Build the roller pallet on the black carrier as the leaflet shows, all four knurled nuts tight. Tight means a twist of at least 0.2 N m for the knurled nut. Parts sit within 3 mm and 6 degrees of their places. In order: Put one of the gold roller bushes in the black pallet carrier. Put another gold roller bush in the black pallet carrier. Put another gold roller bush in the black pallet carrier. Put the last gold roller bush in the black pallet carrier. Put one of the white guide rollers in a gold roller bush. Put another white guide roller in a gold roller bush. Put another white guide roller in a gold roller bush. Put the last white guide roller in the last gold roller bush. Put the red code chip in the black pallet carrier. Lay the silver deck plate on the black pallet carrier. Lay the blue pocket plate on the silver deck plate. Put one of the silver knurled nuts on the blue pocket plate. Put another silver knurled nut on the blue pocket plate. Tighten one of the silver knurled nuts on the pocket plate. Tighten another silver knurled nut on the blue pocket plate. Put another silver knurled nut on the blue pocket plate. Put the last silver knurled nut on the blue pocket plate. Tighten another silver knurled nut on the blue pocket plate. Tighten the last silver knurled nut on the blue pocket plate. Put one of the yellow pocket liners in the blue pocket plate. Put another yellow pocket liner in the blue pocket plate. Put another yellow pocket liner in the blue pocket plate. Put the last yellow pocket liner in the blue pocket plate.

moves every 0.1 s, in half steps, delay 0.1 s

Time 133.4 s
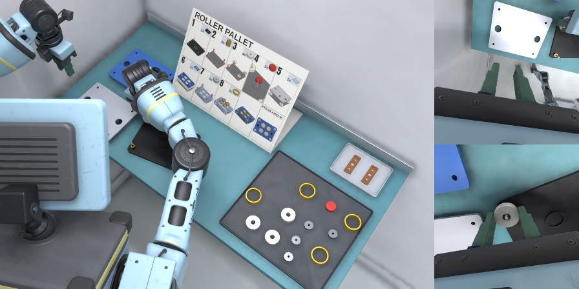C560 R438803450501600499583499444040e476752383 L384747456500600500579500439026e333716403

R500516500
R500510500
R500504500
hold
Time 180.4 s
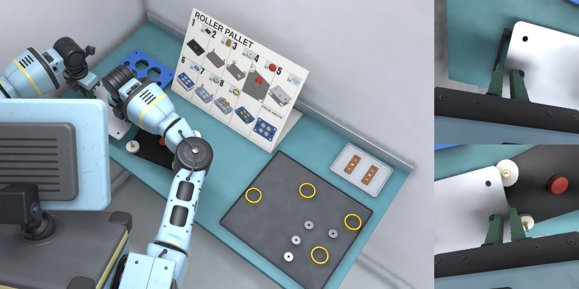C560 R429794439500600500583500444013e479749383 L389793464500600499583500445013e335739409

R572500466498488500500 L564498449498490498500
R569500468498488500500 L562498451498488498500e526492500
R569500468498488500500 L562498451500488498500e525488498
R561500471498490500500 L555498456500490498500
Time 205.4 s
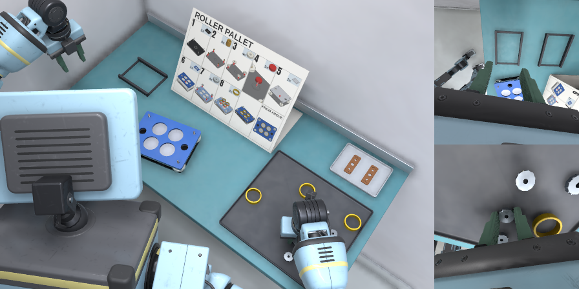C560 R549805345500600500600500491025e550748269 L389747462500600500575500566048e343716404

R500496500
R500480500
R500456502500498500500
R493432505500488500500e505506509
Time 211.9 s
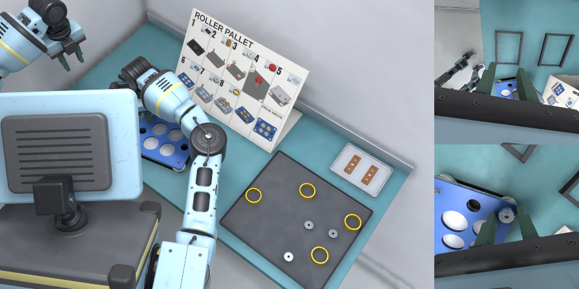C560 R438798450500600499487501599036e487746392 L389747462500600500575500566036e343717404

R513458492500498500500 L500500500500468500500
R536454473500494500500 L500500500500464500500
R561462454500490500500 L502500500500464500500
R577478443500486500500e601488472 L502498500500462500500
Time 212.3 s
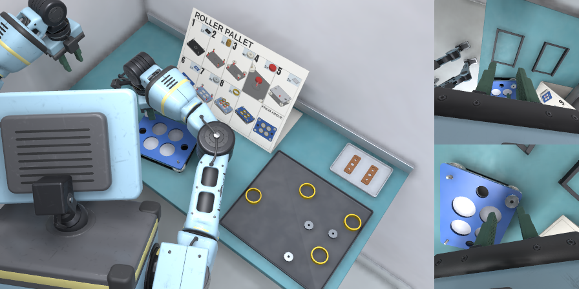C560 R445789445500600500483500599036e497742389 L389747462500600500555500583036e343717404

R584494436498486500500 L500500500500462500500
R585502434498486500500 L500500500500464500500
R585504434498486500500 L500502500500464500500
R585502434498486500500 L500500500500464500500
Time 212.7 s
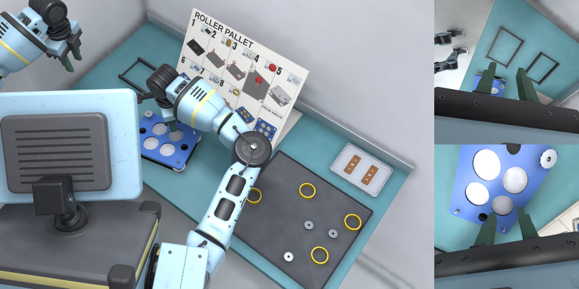C560 R461788433500600500474500597036e514742383 L389747462500600500533500594036e343716404

R585502434498484500500 L500500500500464500500
R584502436500484500500e583502433 L500500500500462500500e501492496
R586502436500486500500e577500429 L500500500500468500500
R587500434498486500500e572502424 L500498498500484500500
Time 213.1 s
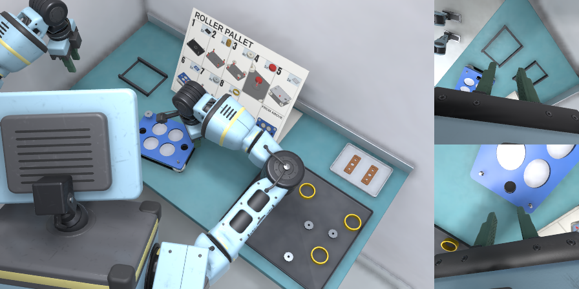C560 R479788419500600501463499593036e533744370 L389747462500600500506500600036e343716404

R584500436498486500500e567504419 L500500500500496500500
R584500438498486500500
R582502435498486500500 L500500500
R582502435500486500500
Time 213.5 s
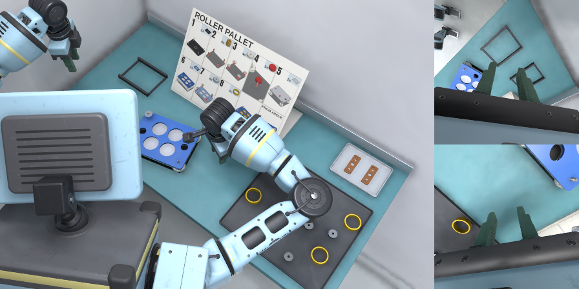C560 R497788405500600500454500589036e548744352 L389747462500600500502500600036e343715404

R584500436500486500500
R584500436500486500500
R584502438498486500500
R582502437498486500500
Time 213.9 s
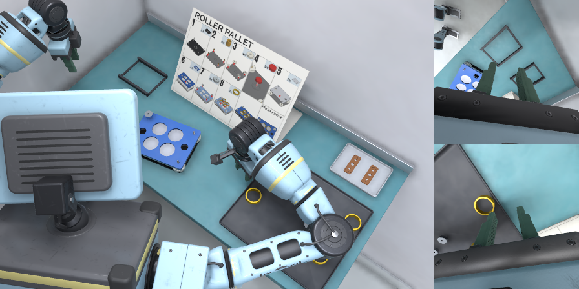C560 R517788389500600500443500582036e558746325 L389747462500600500502500600036e343715404

R582500437500486500500
R584500438500486500500
R584500438500486500500
R584500438500486500500
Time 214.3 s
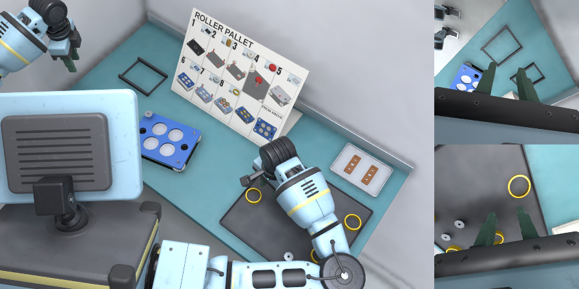C560 R533788376500600500436500577036e560746308 L389747462500600500502500600036e343715404

R584500438500486500500
R584502438500486498500e486504419
R578512441500486498500e484510431
R566534451500486500500
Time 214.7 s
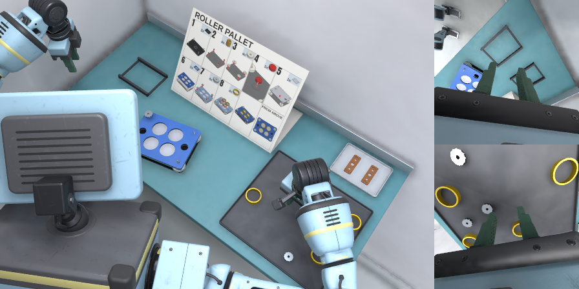C560 R551788362500600500428500570036e557746289 L389747462500600500502500600036e343716404

R547550467500488500500
R525552483
R507538497
R500518500
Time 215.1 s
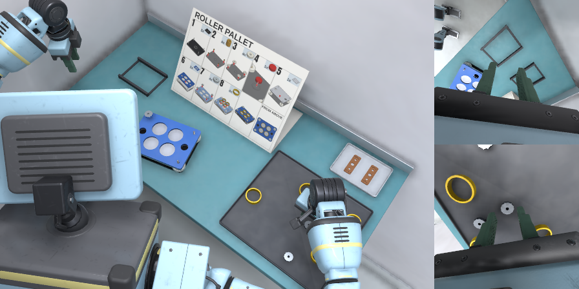C560 R559799356500600500424500565036e554747279 L389747462500600500502500600036e343715404

hold
hold
R500510502500504500500
R501520504500510500500
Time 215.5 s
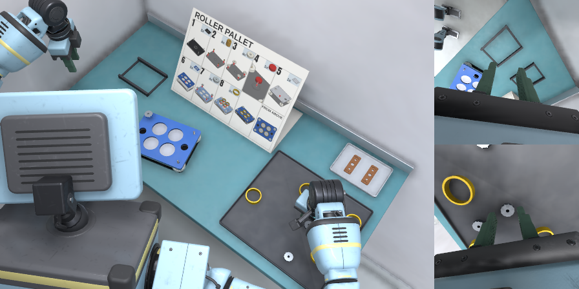C560 R559800356500600500424500565036e554747279 L389747462500600500502500600036e343715404

R502524502500512500500
R502522502500510500500
R500516500500506500500
R500512500500504500500
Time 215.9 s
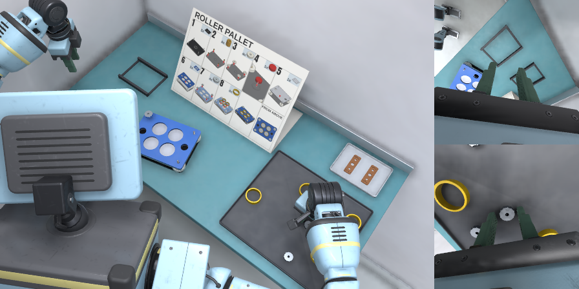C560 R560804356500600500429500571036e555746280 L389747462500600500502500600036e343715404

R500508500
hold
hold
hold
R500500500500500500464
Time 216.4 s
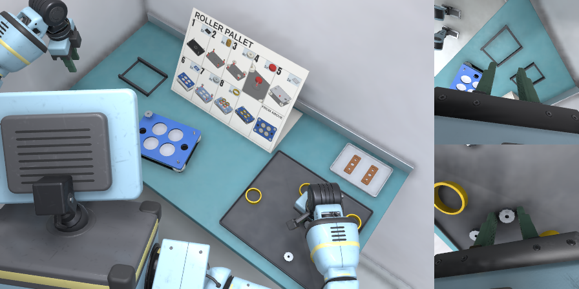C560 R560805356500600500430500571036e555746280 L389747462500600500502500600036e343715404

hold
hold
hold
R500488500 L510508498
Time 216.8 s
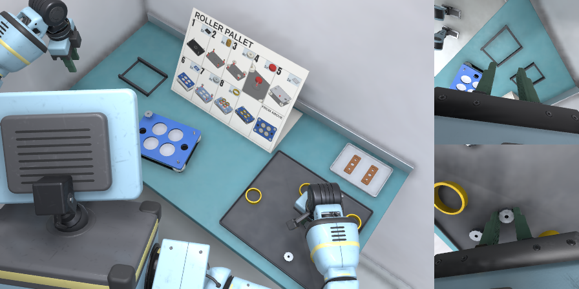C560 R560805356500600500430500571024e555746280 L389747462500600500502500600036e343715404

R500466500 L527520494
R496442501500494500500 L548536489
R487422506500482500500e504508511 L569552486
R463424517500470500500 L581562484
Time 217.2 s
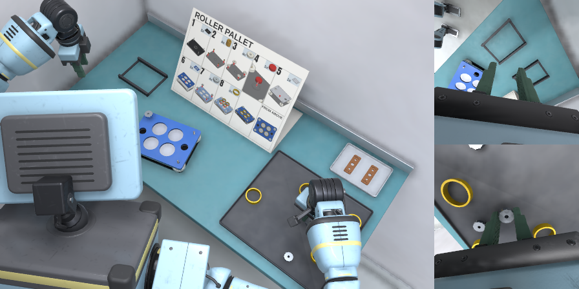C560 R559796357500600500428500569024e555746280 L397753460500600500502500600036e345717405

R435448533500464500500 L585566484
R415476542498462500500 L586564482
R408492547498464500500 L586566482e552524504
R406498547500464500500 L586566482500498498500
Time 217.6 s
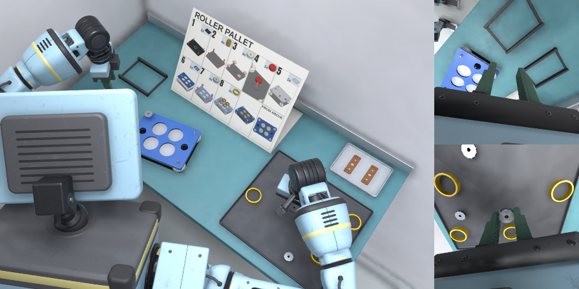C560 R542787366501600500411501545024e558746293 L417769455499600500502500600036e358725407

R406500547500462500500 L587564483
R406500547500462502500 L581566484
R406500547500464502500 L571574484
R406500547502464500500 L552570490
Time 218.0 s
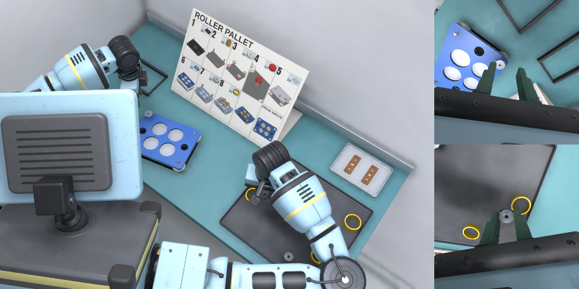C560 R524787375500600500402500522024e560746307 L433781452500600500501500600036e368730407

R406500547502464500500e487492603 L529556494
R406500547500464500500e481490604 L510536498
R406498547500464500500e470494609 L502516500
R406500547500462500500e462496608
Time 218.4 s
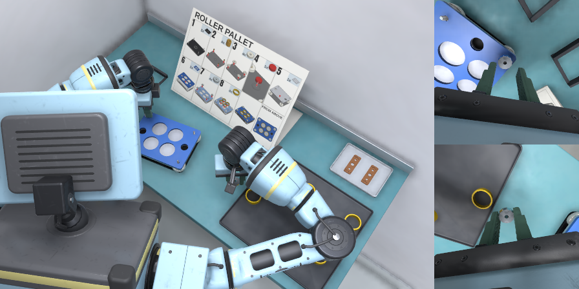C560 R501787387501600500400501491024e556745335 L438792450500600500501500600036e375737407

R406498549500462500500e457492603
R406500549500464500500
R406498549502464502500
R408500547502464502500
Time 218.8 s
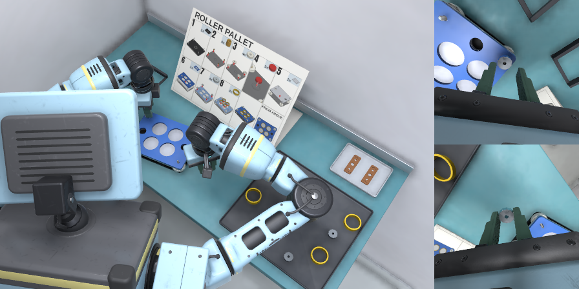C560 R483787397501600499406500467024e548744352 L438792451500600500501500600036e375737407

R413500544500466500500
R426502538500472500500
R445502528e455494542
R467502517502496500500
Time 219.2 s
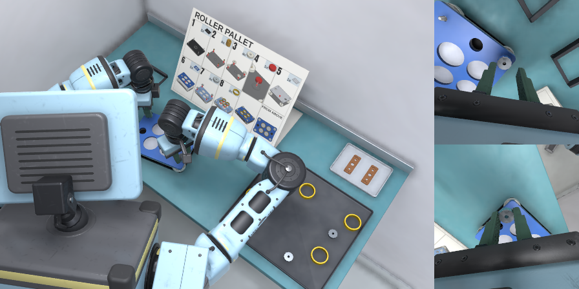C560 R466787406500600499415500447024e534744369 L438792451500600500501500600036e374737407

R487500506
hold
hold
hold
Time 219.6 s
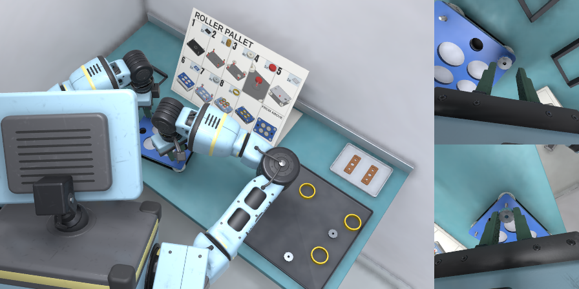C560 R463787407500600500416500446024e530743372 L438792451500600500501500600036e374737407

R500500500
L498502498500498500500
R500506502 L495504495500486500500
R497512506 L491508493500476500500e485494504
R497522504 L493514493500482500500
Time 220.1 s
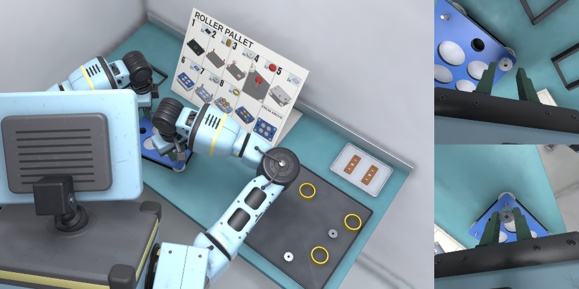C560 R463788408500600500416500446024e530744373 L437793450500600500492500600036e372737407

R500528502 L498518498500492500500
R500534500 L500520500
R500532500 L500516500
R500526500
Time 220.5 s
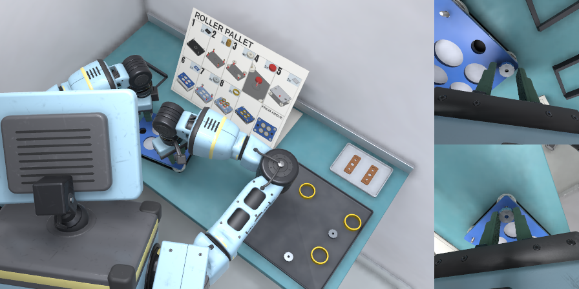C560 R463794408500600500416500446024e530746373 L437796449500600500488500599036e372738408

R500518500
R500510500
hold
hold
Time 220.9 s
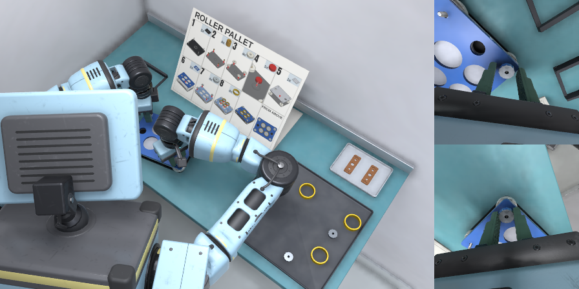C560 R463798408500600500416500446024e530749372 L437797449500600500488500599036e372738408

L500502500500500500464
hold
hold
hold
R500502500500506500500 L500500500500508500500
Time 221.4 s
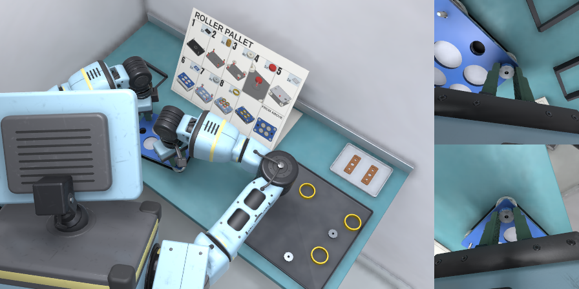C560 R463798408500600500416500446024e530749372 L437797449500600500488500599024e372739408

R500502500500542502500 L500500500500546500500
R500502500500582502500e505496497 L500500500500586500500
R500502502500600500500 L500500500500604500500
R500502502500604500500 L500500500500608500500e500498500
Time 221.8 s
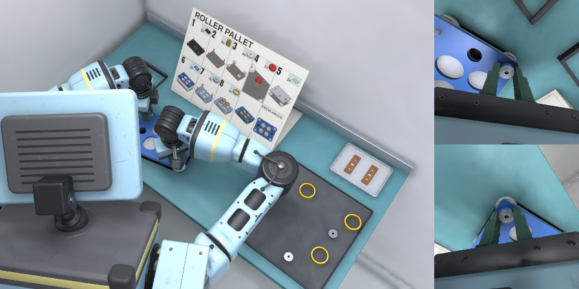C560 R463798408500600500401500484024e531748372 L437797449500600500530500595024e371740408

R500502502500604500500 L500500500500610502500
R500502502500604500500 L500500500500610502500
R500502502500604500500 L500500500500608500500
R500502502500606500500e500496500 L500500500500610500500
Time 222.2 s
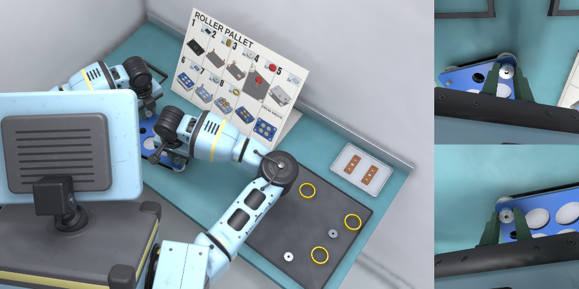C560 R463798408500600500413500549024e531749372 L437797449500600500585500552024e372740408

R500502502500606500500 L500500500500610502500
R500502502500604500500 L500500500500610502500e502500498
R500502502500604500500 L500500500500608500500
R500502502500604500500 L500500500500608502500
